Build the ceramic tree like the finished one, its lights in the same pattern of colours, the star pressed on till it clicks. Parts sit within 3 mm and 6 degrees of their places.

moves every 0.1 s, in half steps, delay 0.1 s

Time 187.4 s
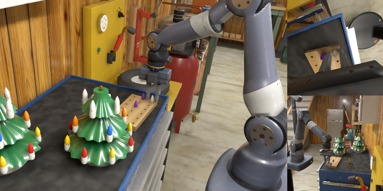C527 R521627486500600499594500467024e572520439

hold
R502498500500500500484
hold
hold
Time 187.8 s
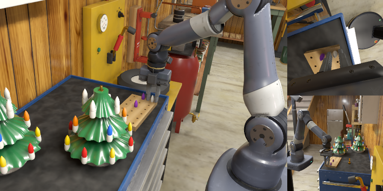C527 R521627486500600499594500467017e571520440

hold
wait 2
R502486500500500500495
R500470498
R494446487
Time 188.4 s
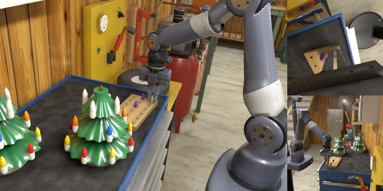C527 R521626486500600499594500467012e572520439

R486424471
R476412451
R468414433
R458424419500500500500
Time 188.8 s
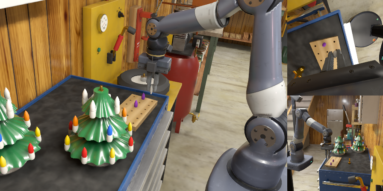C527 R518612480500600500594500467012e577517432

R451436411
R446444406
R446450404
R444456402
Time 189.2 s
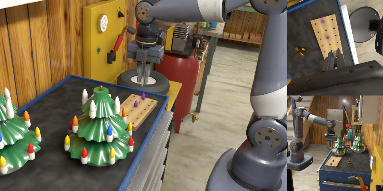C527 R506596459500600500594500467012e579515423

R442460402
R442462402
R444464404
R447470410
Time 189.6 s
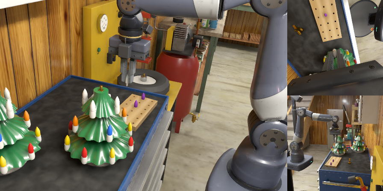C527 R495588441500600500594500467012e575515420

R454478423500500502500
R469488445
R484498470
R494502487
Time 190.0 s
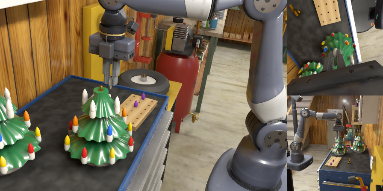C527 R485583424500600501594501467012e569517416

hold
R502498502
hold
R502500502
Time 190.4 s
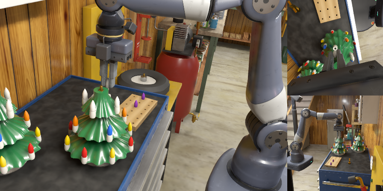C527 R483584422499600500594501467012e568517416

R502504502
R504508503
R504510503
R504510503
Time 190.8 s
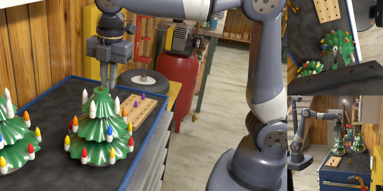C527 R484585423499600500594501467012e568517416

R502510502
R502510502
R502510500
R502510500
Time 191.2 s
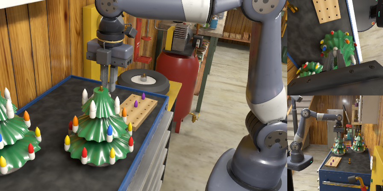C527 R484587423499600500594501467012e568517416

R502512502
R502514502
R502514502
R502516502
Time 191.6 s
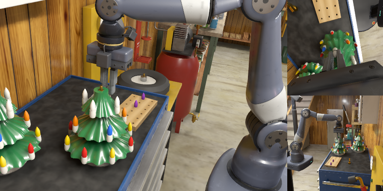C527 R484589423499600500594501467012e567517416

R502516502
hold
R502512502
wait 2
R502504502
R502498502500500498510
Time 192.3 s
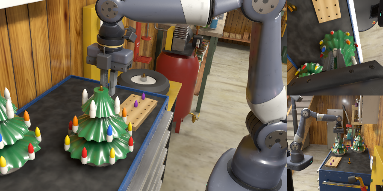C527 R484590423499600500594501467012e567518416

R502498502500500498509
hold
R502498502
hold
R502498502
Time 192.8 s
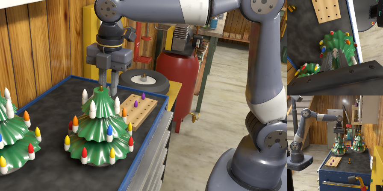C527 R484590423500600500594500467021e567518416

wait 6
R504488501
R504474503
R507458509504498500500
R512454519508494499500
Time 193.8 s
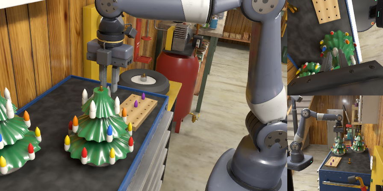C527 R484585424500600501595500467021e568517416

R525476537510492499500
R539510558512490497503
R547542569512490497500
R548562575512490499500
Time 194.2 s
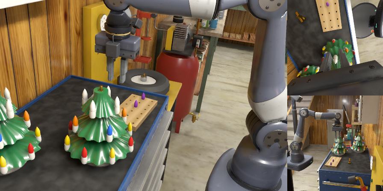C527 R491586434502600509597501474024e573516417

R538570576512492499500
R526572581512492497504
R502566584510492497500
R479556587510492499500
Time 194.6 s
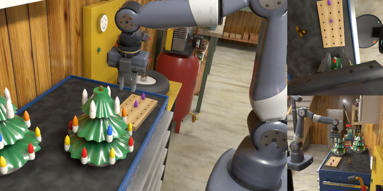C527 R497600449503599516598501480028e574515420

R448540585510492499500
R425524578508494499503
R410516572506496499500
R411514563504498500500
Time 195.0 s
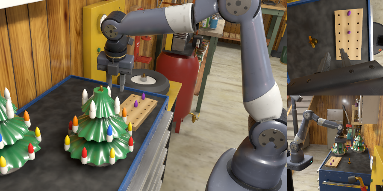C527 R482608468503597522599500485031e556524429

R418518556504496500500
R435520548506496501500
R462520533
R482518518502498502500
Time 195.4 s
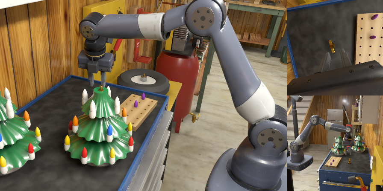C527 R468612478503597525599500487031e544533434

R495510507
hold
hold
hold
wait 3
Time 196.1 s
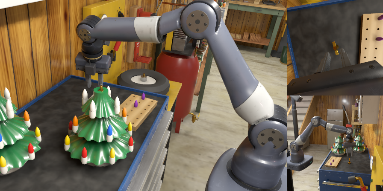C527 R467614480503597526599501488031e542536436

hold
R504508500
R504522501500500498500
R505540507
R503550512
R505542511498500500500
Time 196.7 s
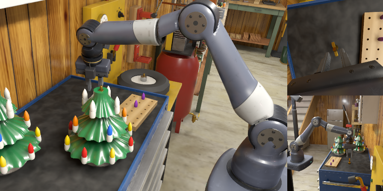C527 R467620481504597525599499488031e540538437

R505530507
R502514504
R502502502
hold
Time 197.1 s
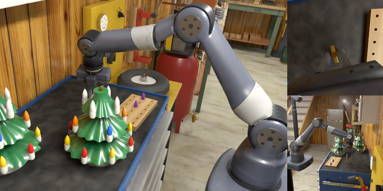C527 R467626482504597525599499488031e539539438

R504498500500500500469
hold
R502498500
hold
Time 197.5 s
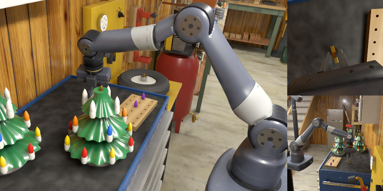C527 R467626482504597525599499488012e539539438

hold
hold
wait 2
R504486500
R505470495500502500500
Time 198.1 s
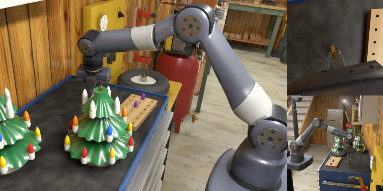C527 R468625482504597525599499488009e539539438

R514448484500504500500
R527432471500506500500
R537418455500506500500
R543408444500506500500
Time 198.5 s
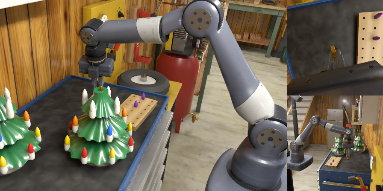C527 R471614478504597525599499485009e543534435

R549406440500506500500
R549408440500506500500
R544412436500506498500
R540414429498506498500
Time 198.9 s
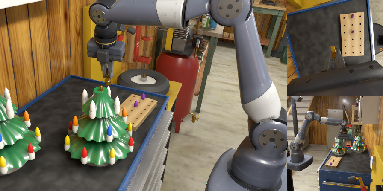C527 R481594464505597525598500481009e556524427

R532420419498506500500
R525426410500506500500
R512438404500506500500
R499448395498506500500
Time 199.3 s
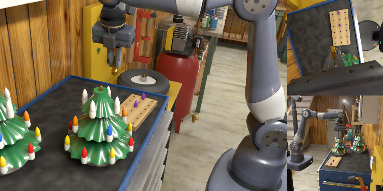C527 R486576444506597525597500476009e566518418

R487460391498506498500
R479472394500506498500
R478480400500506500500
R481484414498506500500
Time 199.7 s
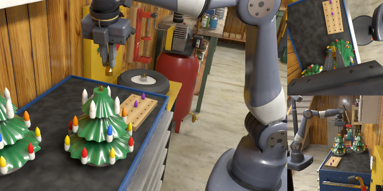C527 R482569421508597524596500471009e562520411

R489492441498504500500
R494500468500504500500
R500500486
hold
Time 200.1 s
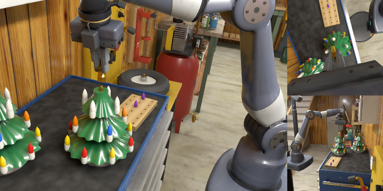C527 R480569412509597524595499469009e559521409

hold
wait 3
R500500504
hold
hold
